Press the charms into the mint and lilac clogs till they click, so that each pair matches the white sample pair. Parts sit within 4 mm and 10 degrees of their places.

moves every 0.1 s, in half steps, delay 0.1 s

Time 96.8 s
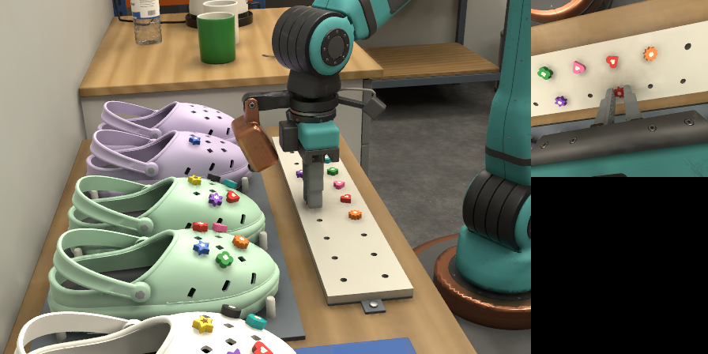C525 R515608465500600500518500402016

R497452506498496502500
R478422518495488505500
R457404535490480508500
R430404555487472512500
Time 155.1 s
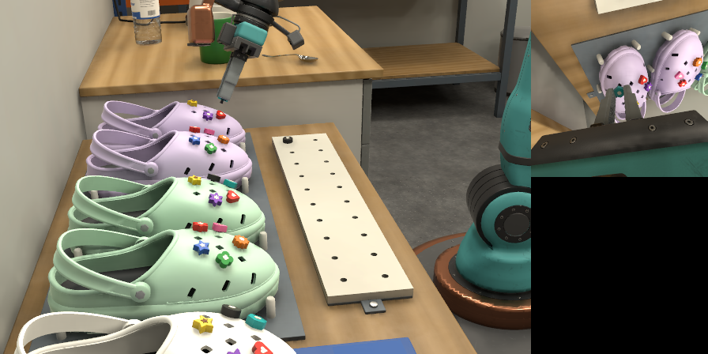C525 R479589532461586466524474406015

R490522489
R492518492
hold
hold
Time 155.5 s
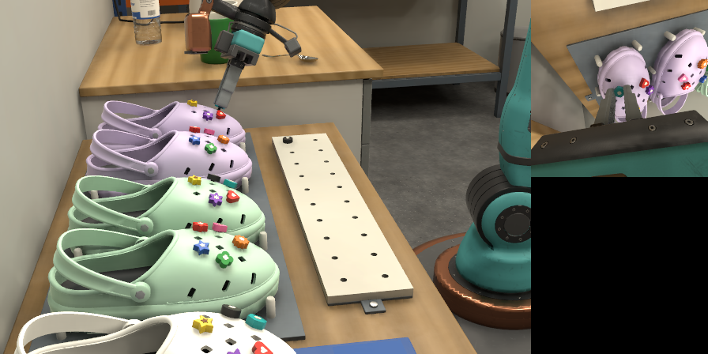C525 R477593530461586466524474406015

hold
R500500498500500500510
R500500498500500500507
hold
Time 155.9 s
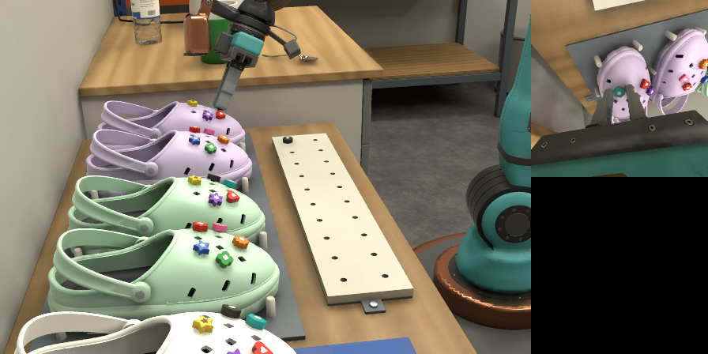C525 R477593530461586466524474406025

R502496500
R503492503
R507484506
R509482506
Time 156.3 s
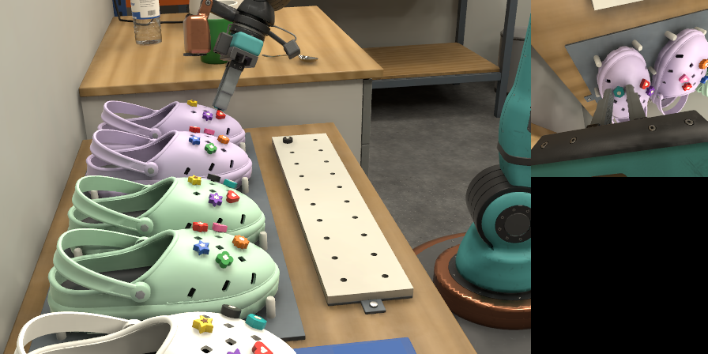C525 R477593530461586466524474406022

hold
hold
hold
R502498499500500500485
R502498499
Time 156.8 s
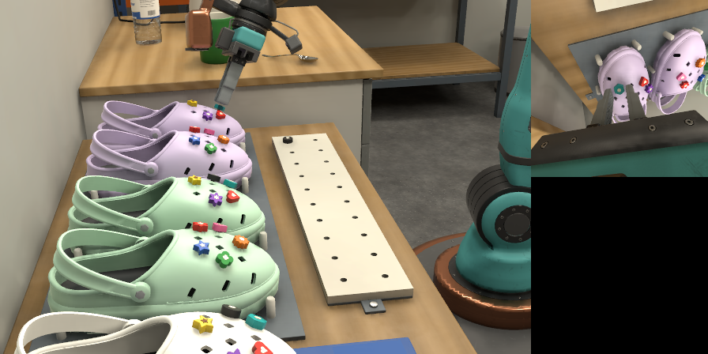C525 R478591531461586466524474406022

hold
hold
R500500500
R498506500
R497514497
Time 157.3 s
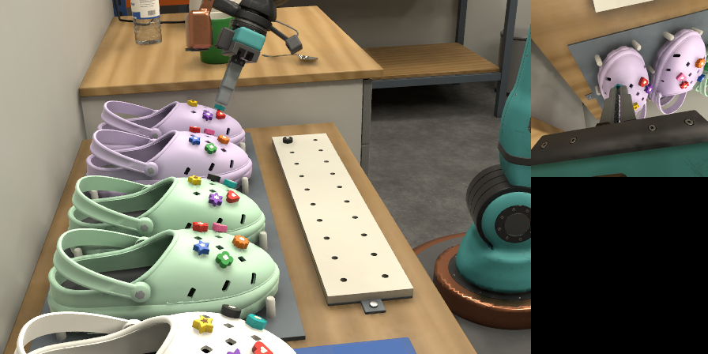C525 R478591531461586466524474406005

R495524495
R496532493
R494536492
hold
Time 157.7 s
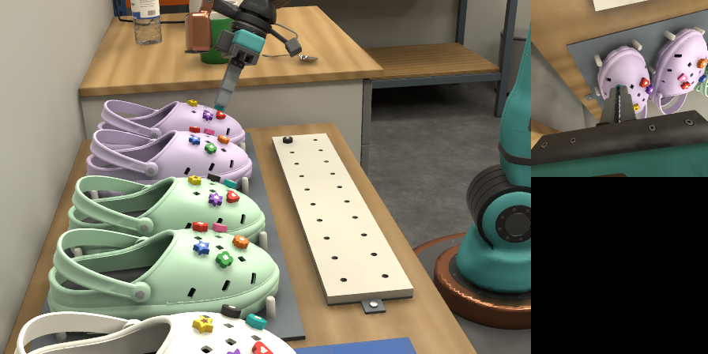C525 R477592531460585466524474406005

R493534494
hold
hold
R502494501
R515462506503500495522
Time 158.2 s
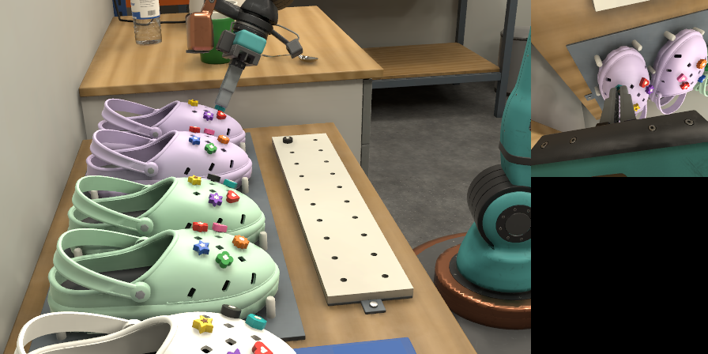C525 R478592531459585466525474407005

R547456502510502484500
R586468494519504474500
R620508483531506458500
R628538479538510449500
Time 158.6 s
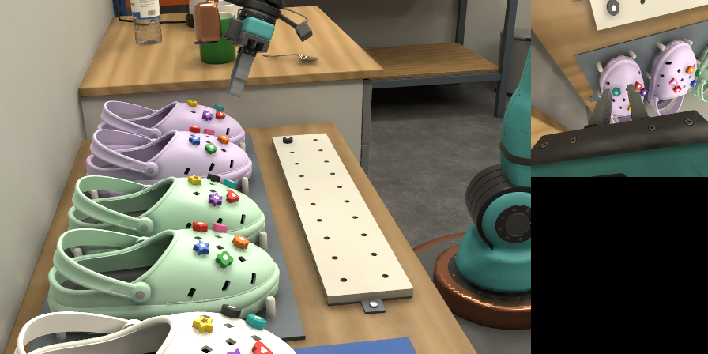C525 R486587530468590472521478405027

R616560481541510449500
R594570484536510456500
R560566490527506469500
R533554494517504480500
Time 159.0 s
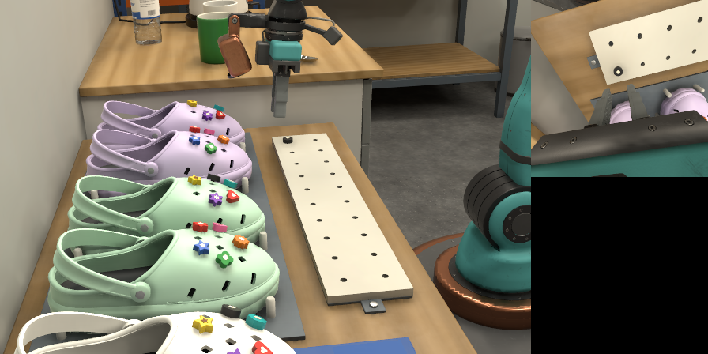C525 R505598527493600495511495401027

R512530497
R506512499503500494500
R504502500
hold
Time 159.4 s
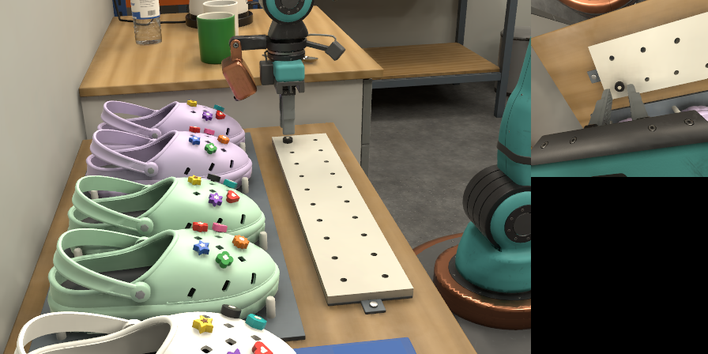C525 R507603527500600500510500401027

hold
R500516498
R500532498
R500534498
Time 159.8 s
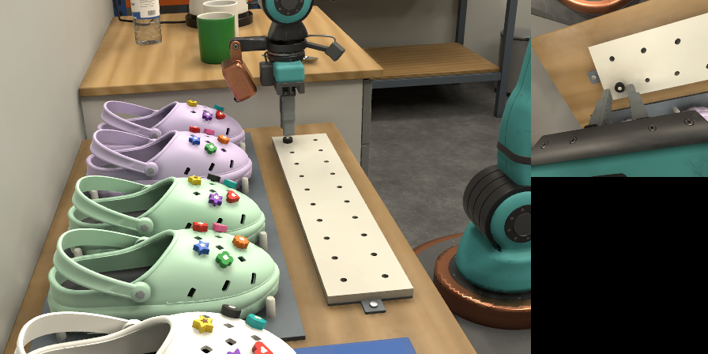C525 R507604527500600500510500401027

R502518500500500502474
hold
hold
R502498500
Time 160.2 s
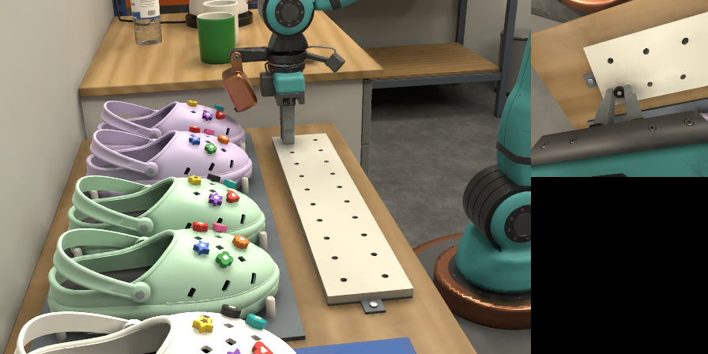C525 R507608527500600500510500401017

R500494500
R500472500498502502500
R494442503493504505500
R471408511481512512500
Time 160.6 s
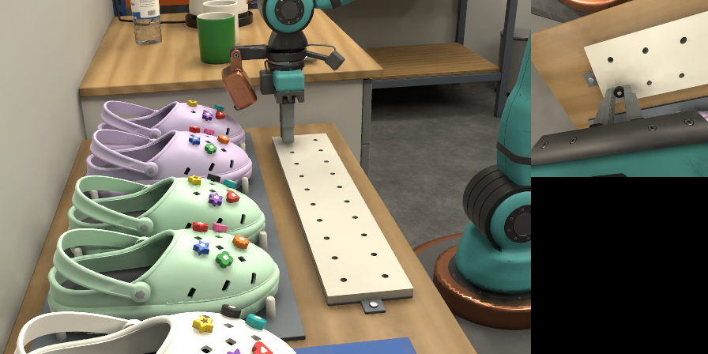C525 R507606526499600499510499401017

R438390522468520521500
R401400534454526526500
R376422542448528529500
R365454542452526527500
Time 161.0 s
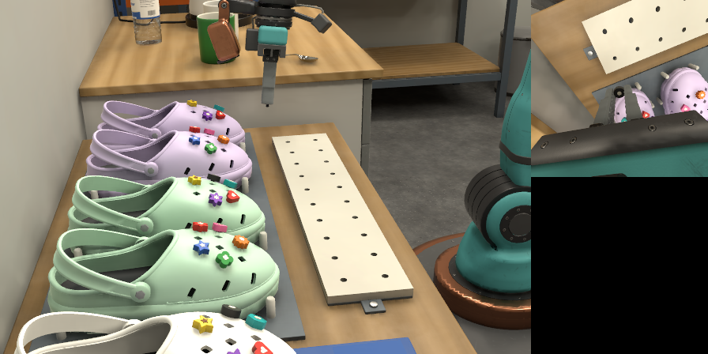C525 R496589530487597480500480402017

R371478534458522525500
R403502516469516517500
R438518502481510511500
R471518494
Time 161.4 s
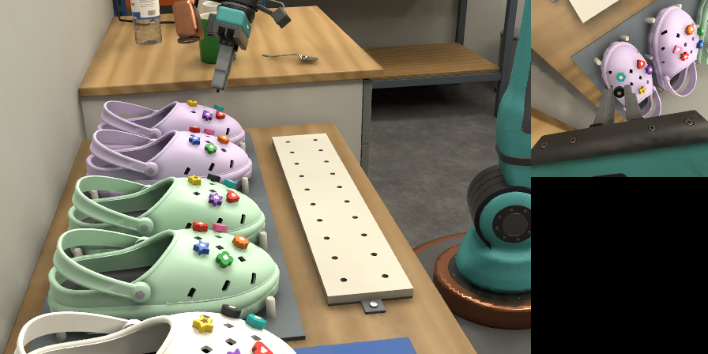C525 R475586535472588461492457410017

R490510497496502502500
hold
hold
hold
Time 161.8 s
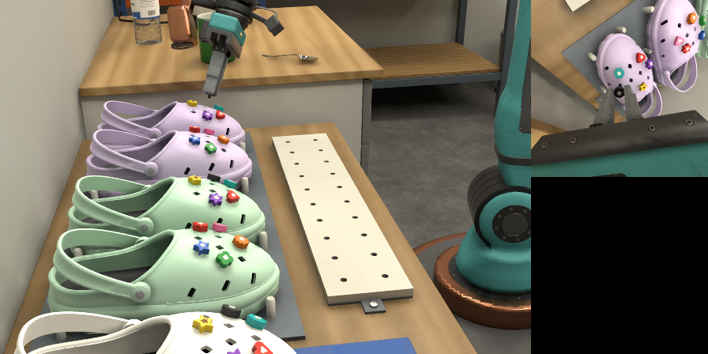C525 R473588535470586459492455411017

R497510492
R493518487
R491524485
R493518489
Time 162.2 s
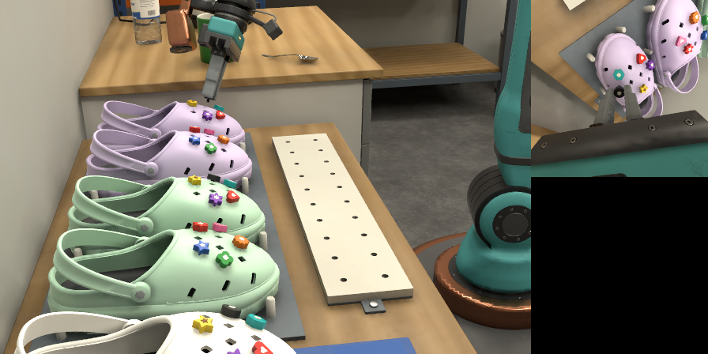C525 R472590533470586459492455411017

R497510494
hold
hold
R502500500500500500510
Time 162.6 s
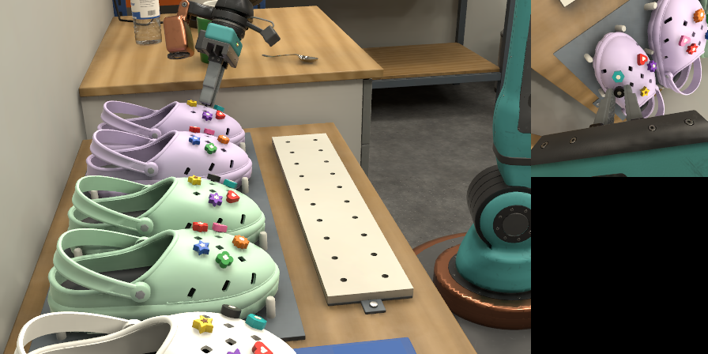C525 R471592532470586459492455411017

R502500500500500500507
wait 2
R502496500
R504488502
R507480505
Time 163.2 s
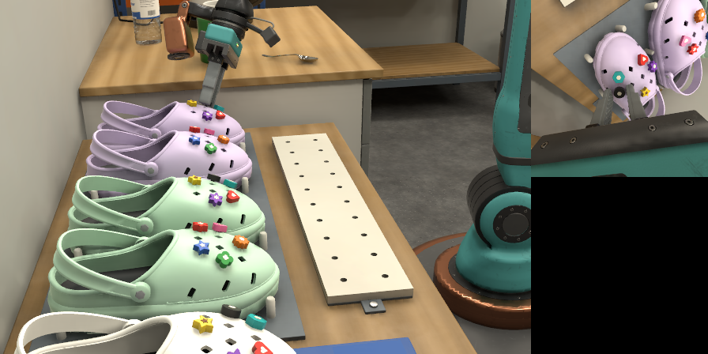C525 R471592532470586459492455411024

R509482505
R506488503
hold
hold
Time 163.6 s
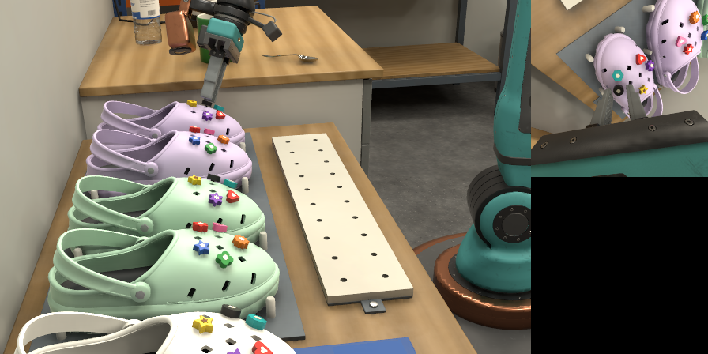C525 R472590533470586459492455411024

hold
R502498500500500500484
hold
hold
hold
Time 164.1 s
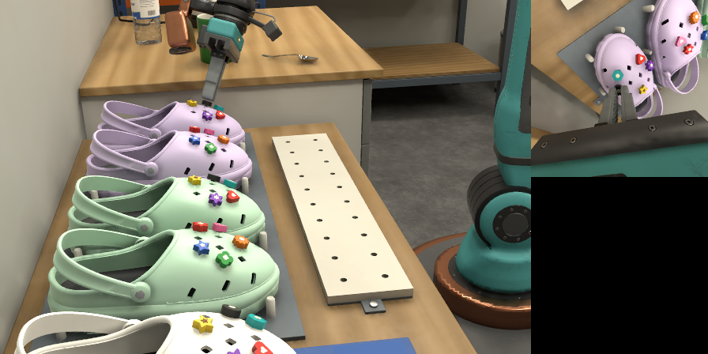C525 R472590533470586459492455411005

R500500500
R500508498
R498518496
R495530494
R495534492
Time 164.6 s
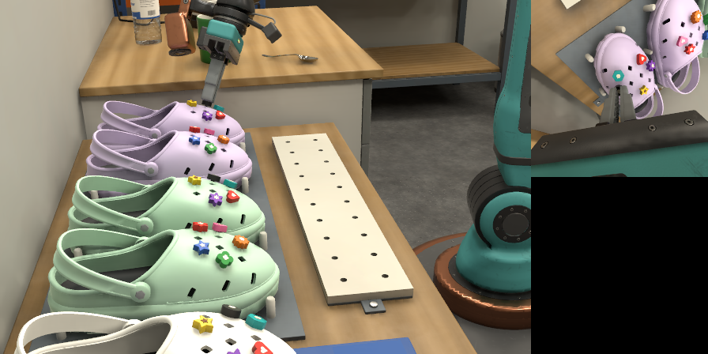C525 R472591533469586459492454411005

R495534492
hold
hold
R502494504
R511458509506500496500
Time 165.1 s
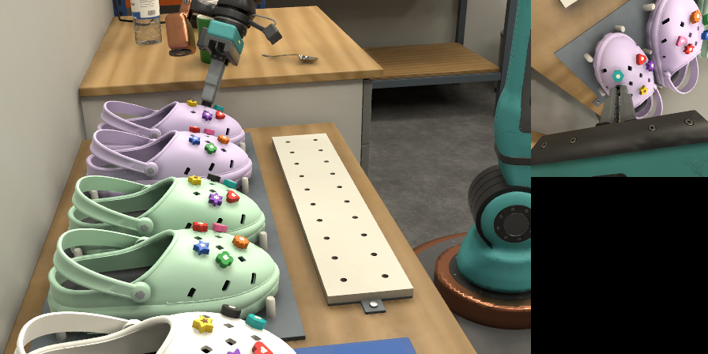C525 R472591533469585458492454412005

R528428500517494492500
R549408481531486487540
R567410460548474478540
R569418449558468470540
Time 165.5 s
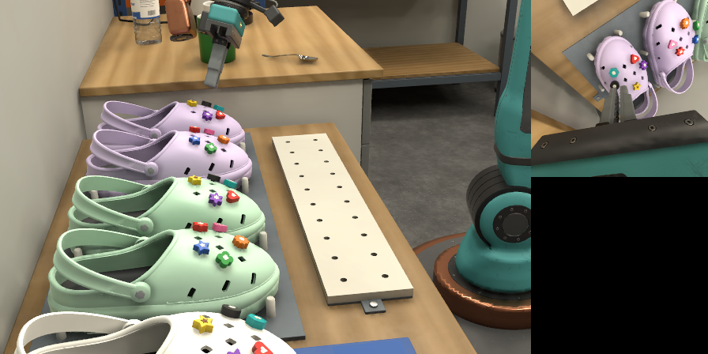C525 R475582533473589464493461408006

R568426449557468469540
R562434454548472472540
R549448466533480479540
R534462476519488485523
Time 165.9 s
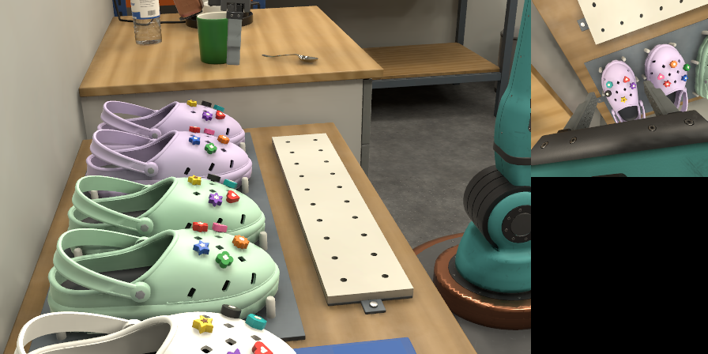C525 R486569524493599492507492401087

R519478488509494493500
hold
hold
hold
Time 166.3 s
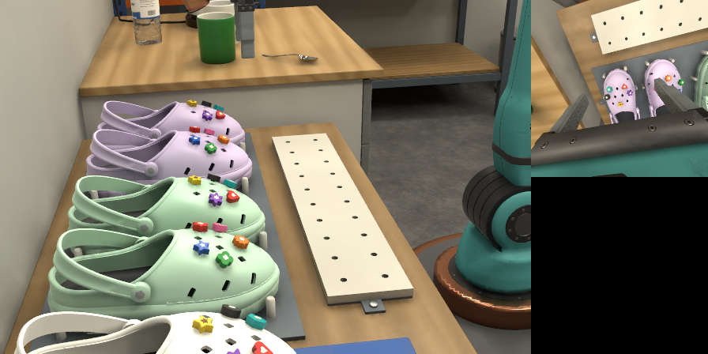C525 R490565521499600500512500401110

hold
hold
hold
hold
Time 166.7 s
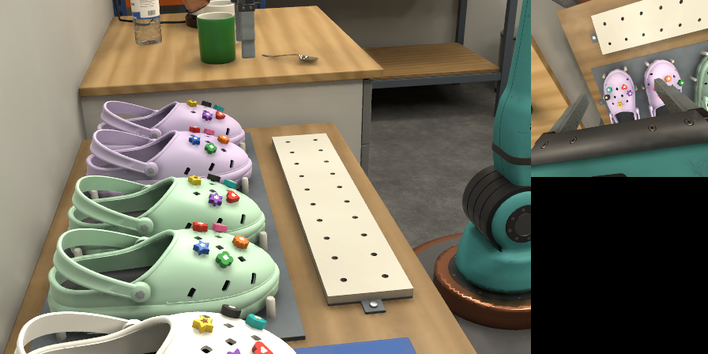C525 R490565521500600500512500401110

hold
hold
hold
hold
